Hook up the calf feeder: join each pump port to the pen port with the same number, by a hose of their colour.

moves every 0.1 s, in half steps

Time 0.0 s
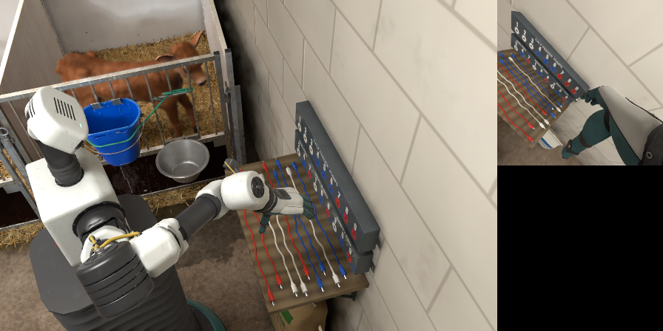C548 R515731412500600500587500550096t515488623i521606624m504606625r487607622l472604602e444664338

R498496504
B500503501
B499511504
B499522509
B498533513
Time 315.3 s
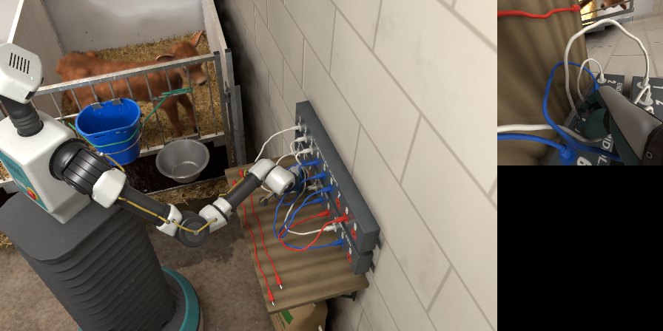C548 R538817505567574506473517595000t517540622i517558624m507545563r490543556l478542551e448779440

R506498500t498498500i500497499m500499504r500498506l501498503
R500496500t498489502i499506501m499499509l500498505
R490478499t498488502i499507501m500499505r500499507l500499504
R475458502t499489502i499507501l500499503
R459456508t499493501i499505500m500500502r500499503l500500504
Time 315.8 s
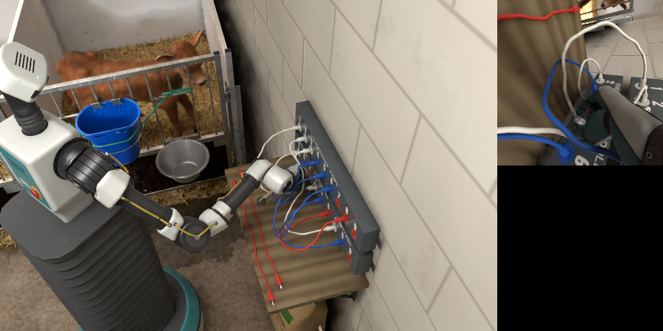C548 R537814504568573505474517595010t515529624i515564626m507544570r490540565l479539557e447779435

R446466517t500495500r500500501l500500504
R435476526t500499500r500500501l500500504
R431478535t501502500m500500502
R425478540t501503500i500501500m500500502l501500501
R423478542t500503499
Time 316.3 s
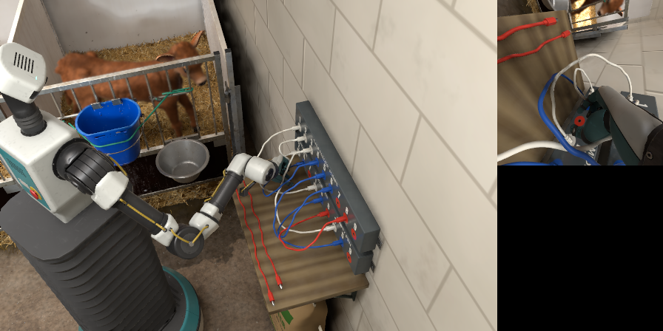C548 R521808510567574505474517595013t515527625i515567625m507544573r490540566l479539562e441784433

R421476539m500500501
R425478534t500501500i500499500l500500499
R451484520
R479492509l500500498
hold
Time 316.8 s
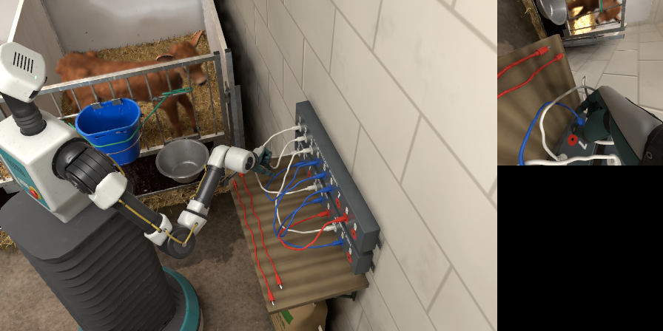C548 R507805517567574505474517595010t515529624i515566625m507543574r490540566l479539561e434790437

Ri499499500
hold
hold
hold
hold
R467490501
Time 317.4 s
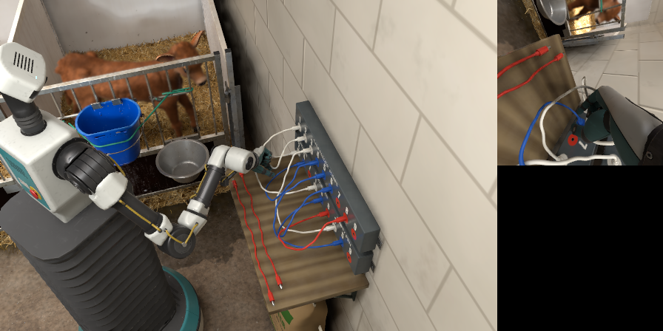C548 R507805517567574505474517595010t515529624i515565625m507544574r490540566l479539560e434790437

R438482500
R420478497
R425480493
R452488493
R480494497
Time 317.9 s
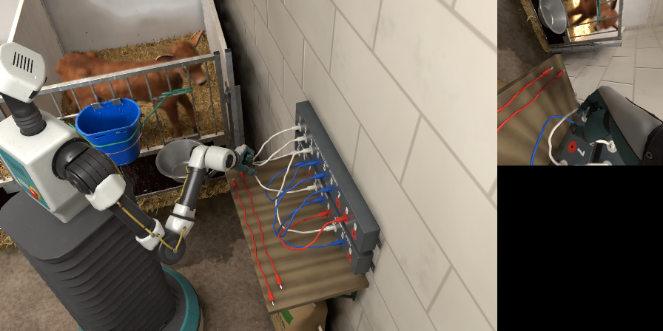C548 R492801516567574505474517595010t515529624i515565625m507543574r490540566l479539560e426794435

hold
hold
hold
R497498503
R494498507 B500500498
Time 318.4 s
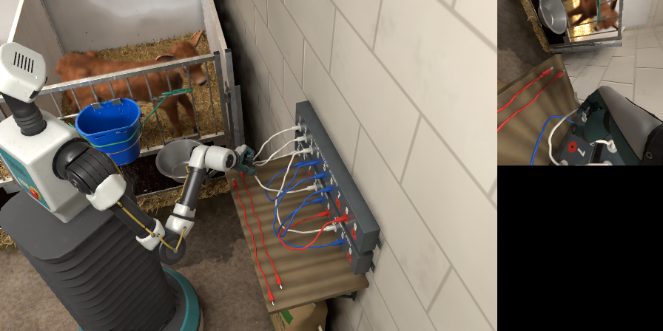C548 R492801516567574505474517595010t515529624i515565625m507543574r490540566l479539560e426794435

R491496510500498500500 B501499495
R488496515500496500500 B502499492
R486498523500494500500 B503499488
R482500529500494500500 B503499485
R477496534500492500500 B504498482
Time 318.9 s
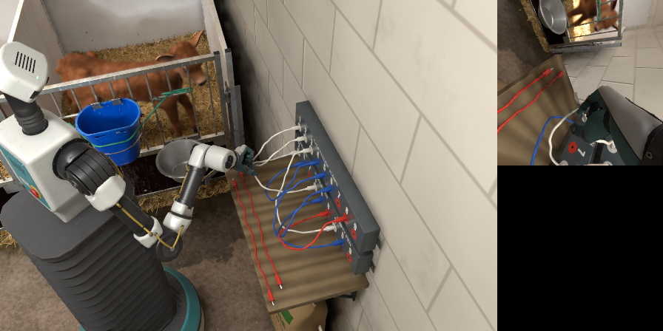C548 R492801516567574505474517595010t515529624i515565625m507543574r490540566l479539560e423797440

R475496535500492500500 B505498480
R476496538500490500500 B505498479
R474498540500490500500 B505498478
R472496540500490500500 B505497477
R471498540500490500500 B505497477
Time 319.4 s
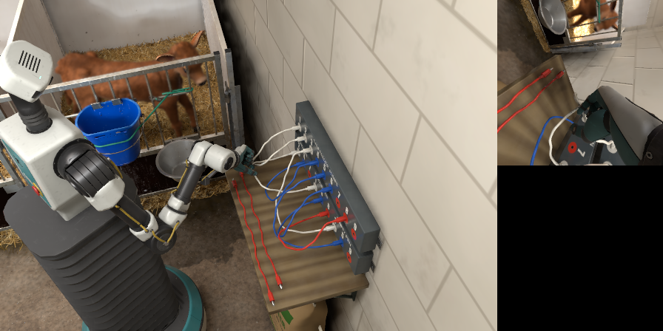C548 R492801516567574505474517595010t515529624i515565625m507544574r490540566l479539560e417799449

R474498539500492498500 B505498478
R475498537498492500500 B505498480
R476496535498492500500 B504498481
R481496530500492500500 B504499483
R482498523 B503499486
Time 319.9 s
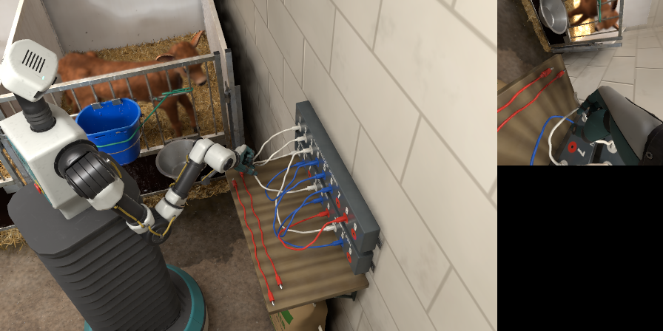C548 R492801516567574505474518595010t515529624i515565625m507543574r490540566l479539560e412800457

R485496519500496500500 B502499490
R489496513 B501499493
hold
hold
hold
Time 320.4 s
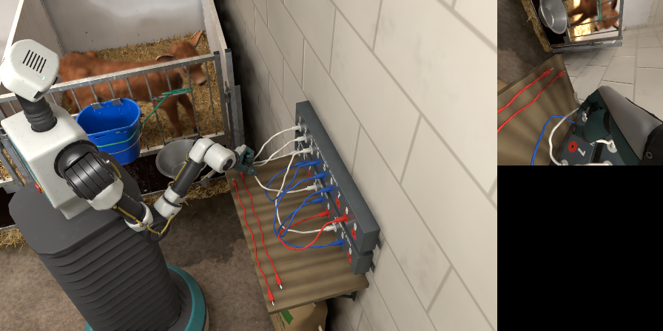C548 R492801516567574505474518595010t515529624i515565625m507543574r490540566l479539560e410800460

R485494489500502500500
R471492472502506502500
R467488448504514502500
R474482431504524500500
R486478423502532496500
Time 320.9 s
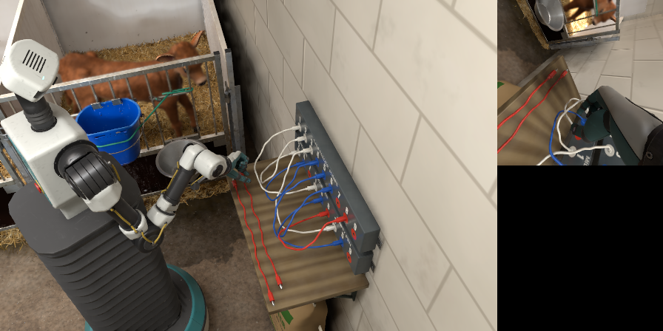C548 R487799504567574498486515598010t515529624i515565625m507544574r490540566l479539560e406802452

R498478424500538494500
R508478426500540494500
R514478427500540494500
R518478429500538494500
R520478429498540494500
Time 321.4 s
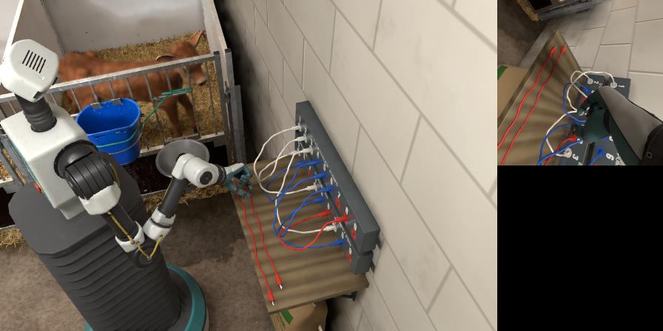C548 R490794485566571476519514597010t515529624i515565625m507544574r490540566l479539560e405803439

R522478429498540494500
R522480431496540494500
R521482435496538494500
R521484437496538494500
R523486437496540494500
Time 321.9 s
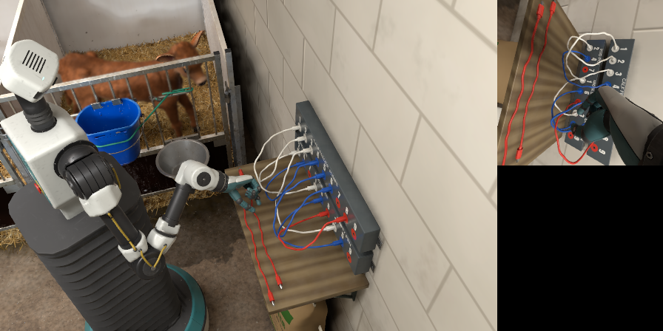C548 R495790466558567454551514585010t515529624i515565625m507544574r490540566l479539560e411800427

R523486437496540494500
R521490435496540492500
R520494433496538492500
R520500429496538492500
R520506429499538490500
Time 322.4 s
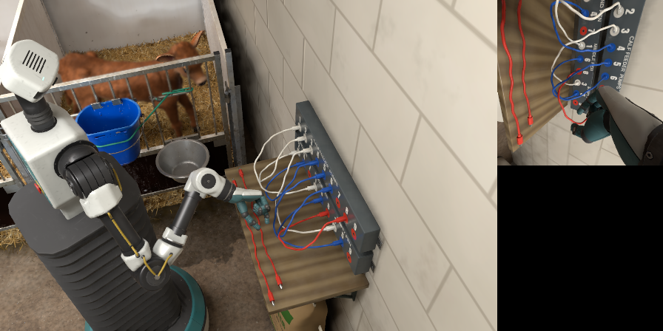C548 R500788448543563435577512562010t515529624i515565625m507544574r490540566l479539560e418794414

R518526427501536490500
R514544423505536490500
R508564428510534493500
R505580438516532495500
R511592450516528497500
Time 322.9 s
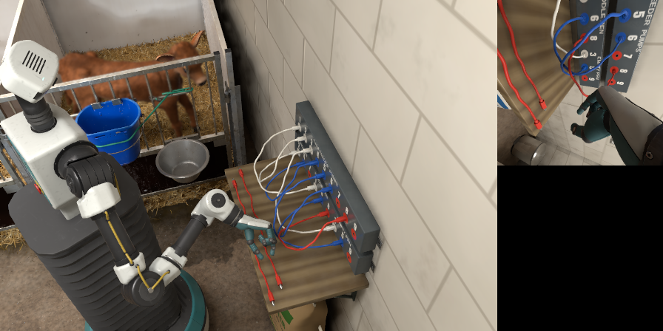C548 R503804430526566430593503537010t515529624i515565625m507544574r490540566l479539560e418783396

R522592465512524499500
R531580484508516498500
R536562502504508498500
R530540510
R518524509
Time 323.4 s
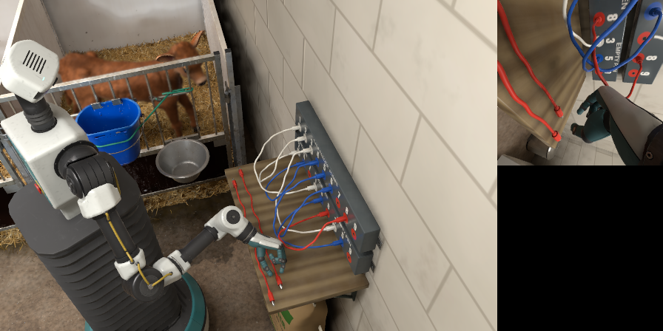C548 R510821427520569431596500527010t515529624i515565625m507544574r490540566l479539560e415789403

R508510504
hold
R498496502
hold
hold
hold
